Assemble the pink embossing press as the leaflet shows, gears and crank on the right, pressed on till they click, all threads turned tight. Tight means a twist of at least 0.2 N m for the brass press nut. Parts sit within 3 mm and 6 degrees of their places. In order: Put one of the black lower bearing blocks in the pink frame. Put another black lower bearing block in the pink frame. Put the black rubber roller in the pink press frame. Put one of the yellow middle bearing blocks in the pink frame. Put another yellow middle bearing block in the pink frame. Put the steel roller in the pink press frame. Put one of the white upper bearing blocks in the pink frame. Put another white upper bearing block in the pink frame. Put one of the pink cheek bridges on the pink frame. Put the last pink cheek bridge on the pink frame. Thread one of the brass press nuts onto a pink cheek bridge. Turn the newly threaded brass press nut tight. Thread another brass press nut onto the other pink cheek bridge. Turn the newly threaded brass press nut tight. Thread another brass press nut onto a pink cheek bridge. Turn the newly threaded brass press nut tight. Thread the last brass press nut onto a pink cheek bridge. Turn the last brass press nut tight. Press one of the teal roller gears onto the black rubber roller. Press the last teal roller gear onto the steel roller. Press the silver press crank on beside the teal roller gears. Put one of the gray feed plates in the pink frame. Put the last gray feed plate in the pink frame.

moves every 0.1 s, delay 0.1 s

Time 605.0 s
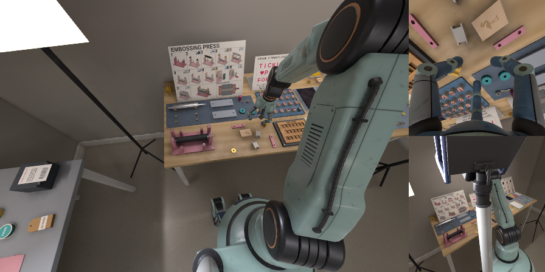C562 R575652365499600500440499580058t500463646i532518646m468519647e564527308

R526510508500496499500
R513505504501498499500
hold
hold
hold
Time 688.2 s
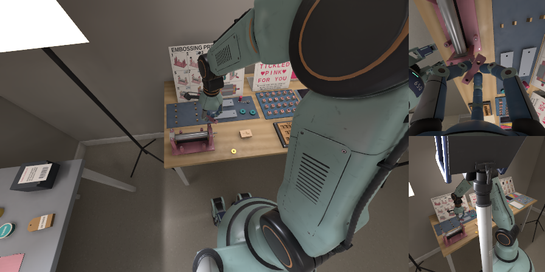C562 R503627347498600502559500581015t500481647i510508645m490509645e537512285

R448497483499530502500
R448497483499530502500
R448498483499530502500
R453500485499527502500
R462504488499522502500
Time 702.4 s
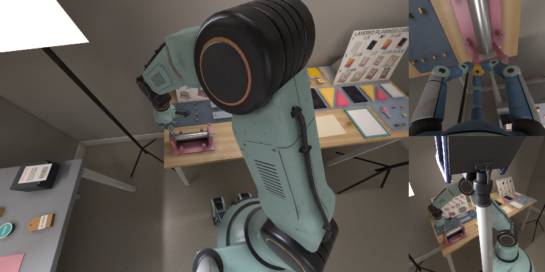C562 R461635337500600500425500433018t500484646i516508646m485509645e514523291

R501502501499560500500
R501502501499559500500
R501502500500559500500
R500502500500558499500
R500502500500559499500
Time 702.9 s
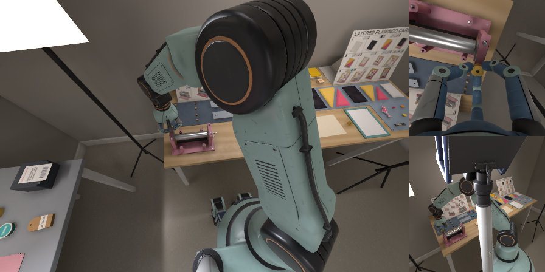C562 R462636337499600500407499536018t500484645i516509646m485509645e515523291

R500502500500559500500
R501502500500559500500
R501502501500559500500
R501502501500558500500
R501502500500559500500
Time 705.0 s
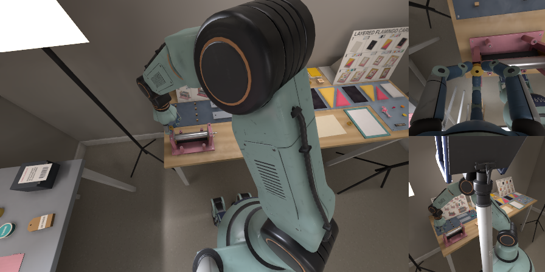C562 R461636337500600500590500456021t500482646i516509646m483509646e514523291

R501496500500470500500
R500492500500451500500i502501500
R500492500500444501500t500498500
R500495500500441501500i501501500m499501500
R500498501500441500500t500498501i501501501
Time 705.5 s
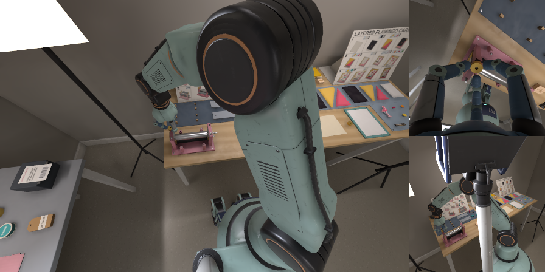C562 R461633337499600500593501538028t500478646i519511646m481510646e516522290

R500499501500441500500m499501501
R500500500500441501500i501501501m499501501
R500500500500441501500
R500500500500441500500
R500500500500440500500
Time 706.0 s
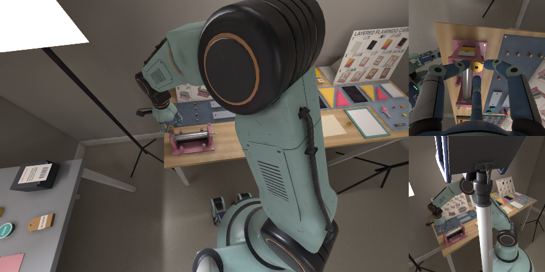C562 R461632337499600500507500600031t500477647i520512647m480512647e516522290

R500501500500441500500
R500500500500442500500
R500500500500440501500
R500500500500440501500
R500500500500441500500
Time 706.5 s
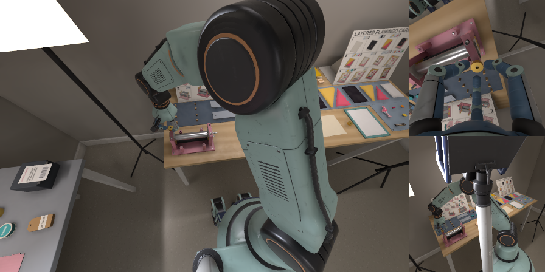C562 R462633337499600500414499551031t500477647i520512647m480512647e516522290

R500500500500441500500
R500500500500441500500
R500500500500441500500
R500500500500441500500
R500501500500442501500
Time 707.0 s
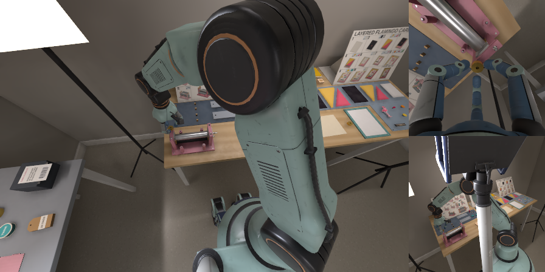C562 R461633337500600500416500446031t500477647i520512647m480512647e516522290

R500501500500441501500
R500502500500440500500
R500504500501440500500
R500505500500441501500
R500505500500441501500
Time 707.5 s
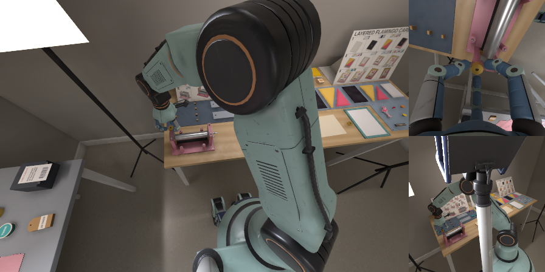C562 R462634337499600500512500401031t500477647i520512647m480512647e515523290

R500504500500446500500
R500503499500465500500
hold
hold
R500499500500500500500
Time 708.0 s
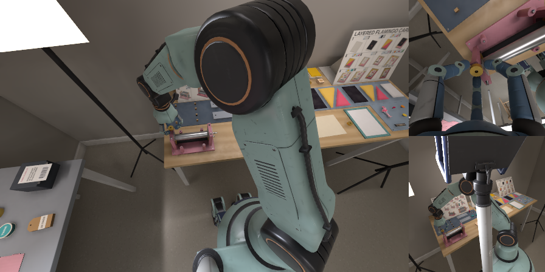C562 R461635337500600499560500420031t500477647i520512647m480512647e515523291

hold
Rt500506500i496498500m505497500
hold
R500500500500501500500t500506500i496497500m505497500
R500500500500504500500t500501500i496497500m505497500
R500500500500508500500i496497500m501500499
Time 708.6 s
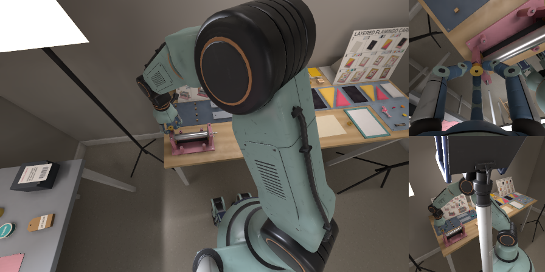C562 R461635337500600499558500419022t500481647i517509647m484509647e515523291

R500500500500517500500t500506498i495498498m506496497
R500501501500528500500t500514494i485493492m515490491
R500501501500542500500t500521489i477488484m523485484
R500500500500552500500i478488486
R500500500500556499500i478487485m523483484
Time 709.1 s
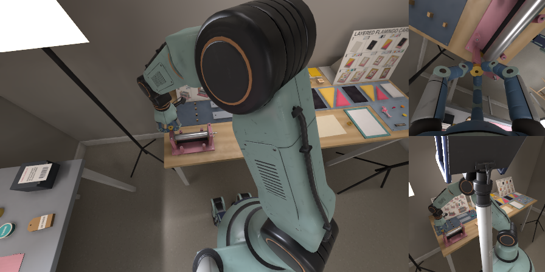C562 R461636337499600500500500400018t500484646i514509646m486510646e515523291

R500499500500557499500t500521488i476485483m525482482
R500499500500557499500m524481482
R500499500500557500500
R500499501500557500500i476486483
R501499501500558500500
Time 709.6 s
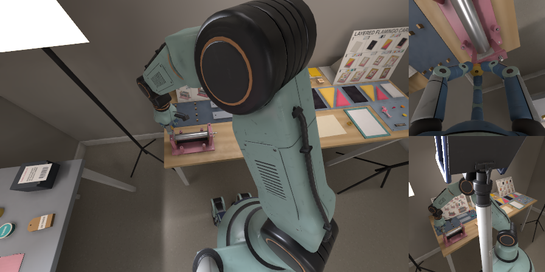C562 R461636337499600500412499452017t500484646i514509646m487510646e515523290

R501499501500557499500
R500499501500557499500
R500499500500557500500
R501499500500557500500m523480483
R501499501500558500500
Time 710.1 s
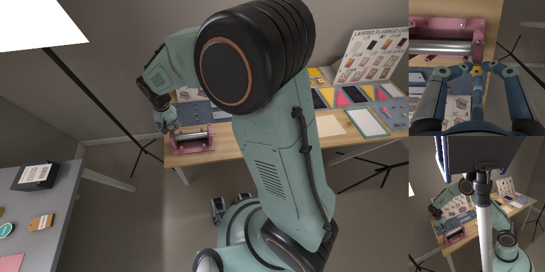C562 R461636337500600500416500554017t500484646i514509646m487510646e515523290

R501499501500557500500
R501499500500556500500
R501499500500557500500
R501499500500557500500
R501499500500557500500m522480482
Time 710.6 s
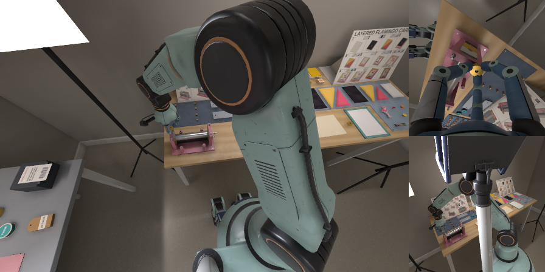C562 R461636337499600500507500600017t500483646i514508646m487509646e515523290

R501499500500556500500
R501499500500557500500
R501499500500557500500
R500499500500557500500
R500499500500558500500
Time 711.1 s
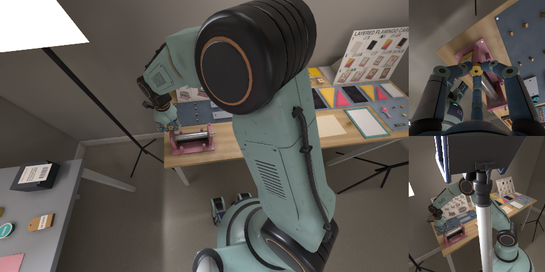C562 R461636337499600500591501542017t500483646i514508646m486509646e515523291

R500499500500557500500
R500499500500557499500
R500499500500553499500i477486484m522480482
R500499500500533500500
R500499500500512500500
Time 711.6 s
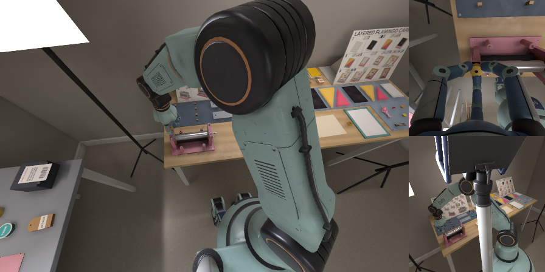C562 R462636337499600500588500453017t500483646i514508646m486508646e515523291

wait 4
R499498500
hold
hold
Rt500511495i488492494m512489493
R499498501500499500500t500501500i500499500m501500500
R499497501500496500500t500498500i502501500m498501500
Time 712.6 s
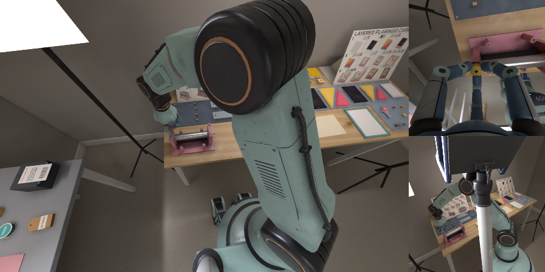C562 R461636337500600500588500452019t500482647i514509646m485509647e514523291

R499497500500489500500t500496499i503502499m497501499
R500496500500472501500t500494499i504502499m496502499
R500495500500455501500t500495500i505502500m495502499
R500495500500446500500m497502500
R500496500500444500500i502500500
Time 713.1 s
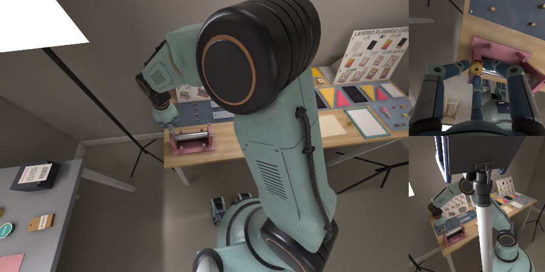C562 R461633337499600500599501510031t500476646i520512646m479512646e515522290

R500498500500445500500i500500501
R501500500500445501500
R500500500500445501500
R500500500500445500500
R500500500500444500500
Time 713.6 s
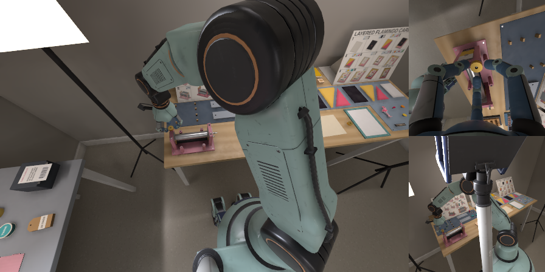C562 R461633337499600500542500591032t500476647i520512647m479512646e515522290

R500500500500445500500
R500500500500445501500
R500500500500445501500
R500500500500445500500
R500500500500445500500
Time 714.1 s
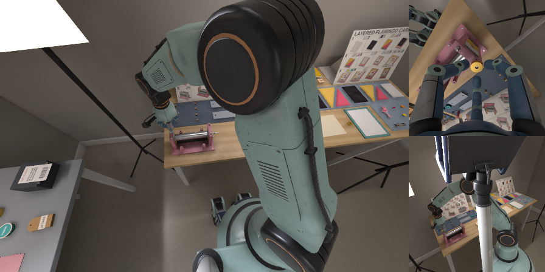C562 R461633337499600500443500582032t500476647i520512647m479512646e515522290

R500500500500445500500
R500500500500445500500
R500500500500445500500
R500500500500446501500
R500500500500445501500
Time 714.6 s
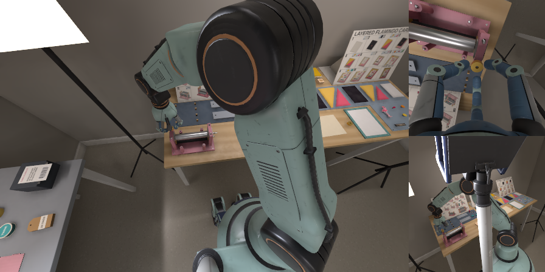C562 R461633337499600500400499493032t500476647i520512647m479512646e516522290

R500500500500445500500
R500500500501445500500
R500500500501445500500
R500501500500445500500
R500503500500445500500
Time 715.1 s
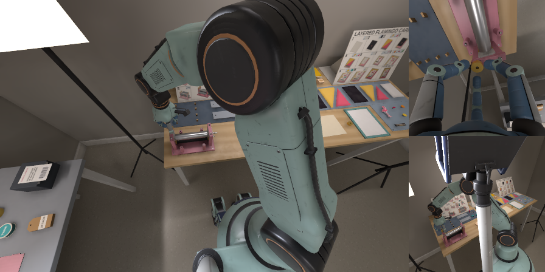C562 R461633337500600500455500411032t500476647i520512647m479512646e515522290

R500504500500445501500
R500504500500445501500
R500505500500445500500
R500505500500449500500
R500503500500468500500
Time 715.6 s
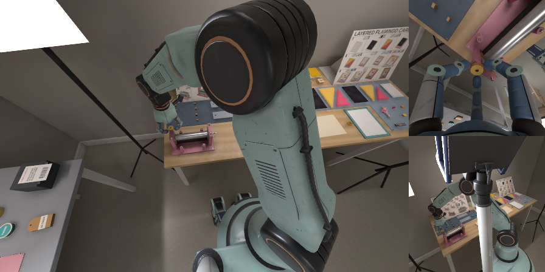C562 R461635337500600500552500414032t500476647i520512647m479512646e515523291

hold
R500499500500498500500
hold
R500500500
hold
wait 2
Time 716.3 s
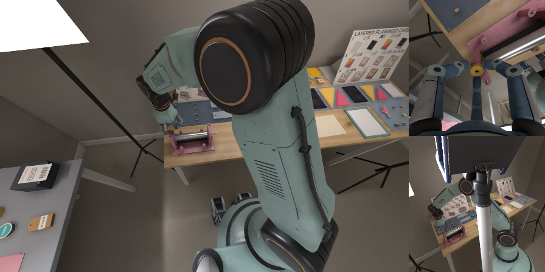C562 R461635337500600500560500420032t500476647i520512647m479512646e514523291

R500501500
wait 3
Rt500510500i495497499m509495500
R500500500500501500500
R500500500500504500500t500505500i495497500m504497500
R500500500500508500500t500499499i496498500m500500499
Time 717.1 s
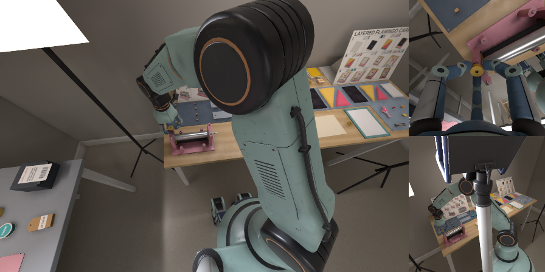C562 R461636337500600500559500419021t500482647i517510646m484510647e514523291

R501500500500517500500t500506497i496498498m506496497
R501500500500528500500t500514494i487493493m516490492
R500500500500542500500t500518492i482490489m521487488
R500500500500552500500i482492490
R500500500500557500500t500516492i481492489m520485487
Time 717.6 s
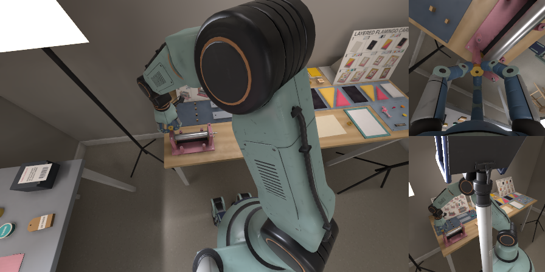C562 R461636337499600500510500401018t500484646i515507646m486511647e515523291

R500500500500556499500t500518491i478491487m522483485
R500500500500557499500t500520489i475490484m524481482
R499499500500557500500i474489483m525481481
R499499500500557500500t500520489m525480481
R499499500500557500500i474490483
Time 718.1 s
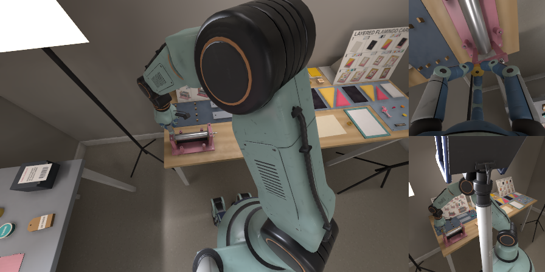C562 R461636337499600500418499443017t500485646i515507646m486511646e515523291

R499499501500557500500
R499499501500556500500
R499499501499557500500
R499499501499557500500i473491483
R500499502500557500500
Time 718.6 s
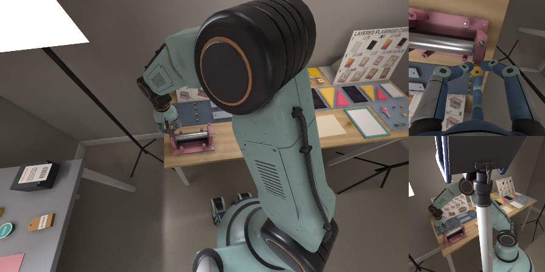C562 R461636337499600500411500545017t500484646i515507645m486510646e515523291

R500499502500556500500
R500499502500557500500
R500499502500558500500i473492483m524480481
R501499502500557500500
R501499502500557500500
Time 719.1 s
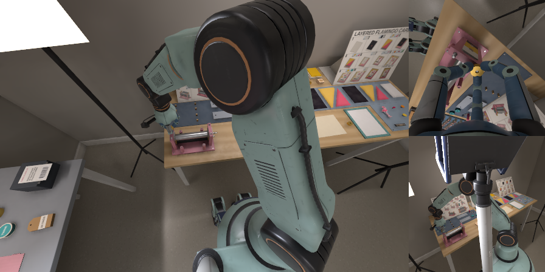C562 R461636337499600500497500600017t500484646i514508645m485509646e515523291

R501499501500557499500
R501499501500557499500
R502499501500556500500
R502499500500556500500
R502499500500557500500
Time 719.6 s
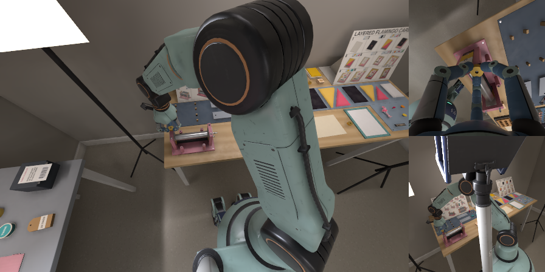C562 R461636337499600500586501551017t500484646i514508645m484508646e515523291

R502499500500557499500
R501499499500557499500
R501499499500553499500
R501499499500533500500
hold
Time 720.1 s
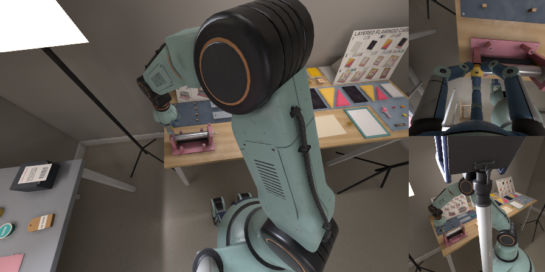C562 R461636337499600500589500455017t500484646i513509645m484508647e515523291

Ri476491484m527482481
hold
Rt500516492i481492489m521486487
Rt500505498i493498497m508495497
Rt500499500i501501500m499500500
R500498499500495500500t500497500i503502500m497501500
R500498499500488500500t500496499i504503499m496502499
R500496499500470500500t500494499i505503500m496503499
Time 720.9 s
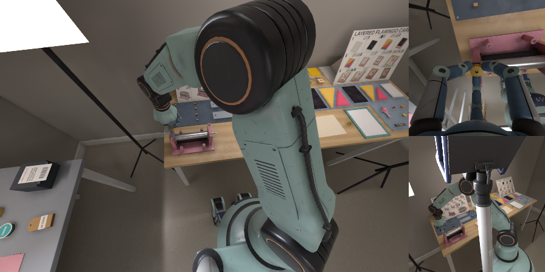C562 R461636337499600500590501456023t500481647i516510646m482509647e515523291

R500494500500451500500t500494500m498502500
R500495500500443500500t500497500i503501501
R500497500500441500500
R500498500500440501500t500501500
R500499501500440501500
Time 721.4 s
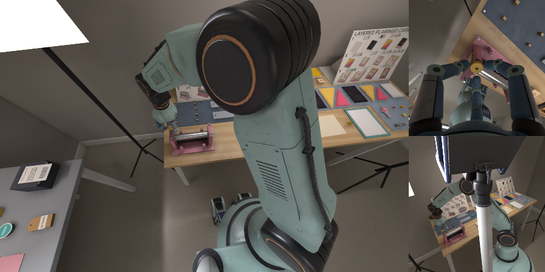C562 R461633337500600500589500546032t500476646i520512646m479512647e515522290

R500500501500441501500
R500500500500442500500
R500500500500441500500
R500500500500440501500
R500500500500441501500
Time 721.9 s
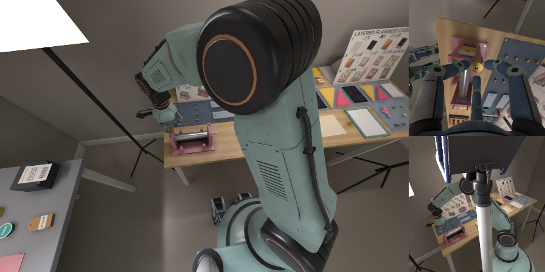C562 R461633337499600500498500600032t500476646i520512646m479512647e515522290

R500500500500440500500
R500500500500441500500
R500500500500441501500
R500500500500440501500
R500500500501441500500
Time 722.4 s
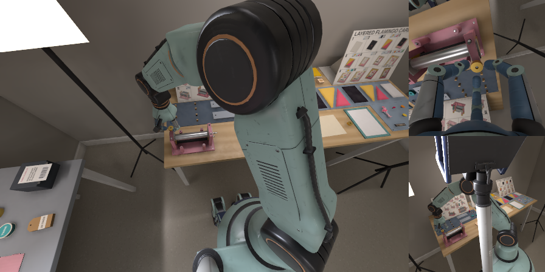C562 R461633337499600499409499542032t500476646i520512646m479512647e515522290

R500500500501441500500
R500500500500441500500
R500500500500442500500
R500501500500441500500
R500501500500441501500
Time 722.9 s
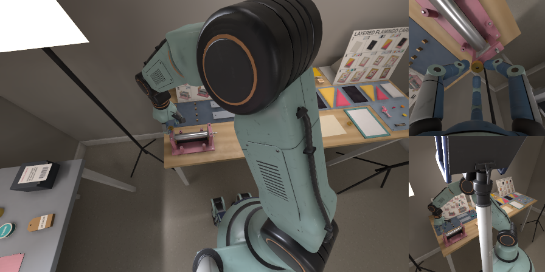C562 R461633337499600500422499438032t500476646i520512646m479512647e515522290

R500502500500440501500
R500503500500441500500
R500505500501441500500
R500505500501441501500
R500505500500444501500
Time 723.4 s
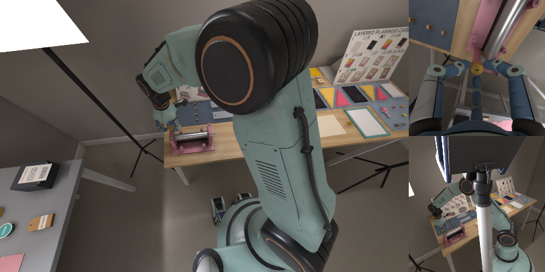C562 R461635337499600500521500402032t500476646i520512646m479512647e515523290

R500503500500465500500
R500501500500487500500
hold
hold
R500500500500501500500t500505501i496497501m505498500
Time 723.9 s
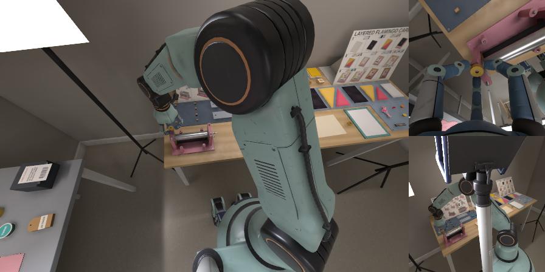C562 R461636337499600500560500420032t500476646i520512646m479512647e515523291

Rt500510501i492495501
R500500500500502500500t500505500i495496500m505497500
R500499500500503500500t500505500i495497500m505497500
R500500500500507500500t500506497i494496497m507496497
R500500500500514500500t500514493i484491490m517490490
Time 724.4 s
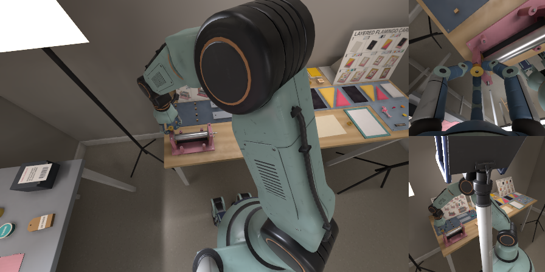C562 R461636337499600500557500418021t500482648i516509648m483510648e515523291

R500500500500532500500t500516491i481490487m519488487
R500500500500550499500i481490489m518488489
R501499500500558499500t500516492i480489488m519488488
R501499500500559500500t500518490i477488485m521487486
R501499500500559500500t500520489i475487483m524486484
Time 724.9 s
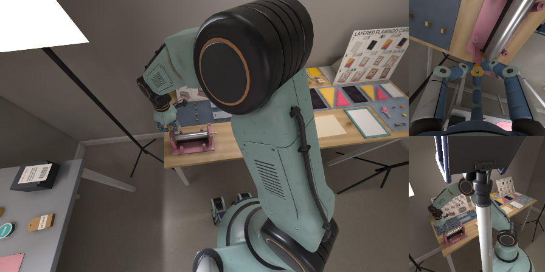C562 R461636337499600500483500401018t500484646i515508646m485509646e515523291

R500499500500559500500t500521488i474486482m525485483
R500499500500559499500
R500498500499559500500
R500499500499559500500t500520489i473486482m524486483
R500499500500559500500
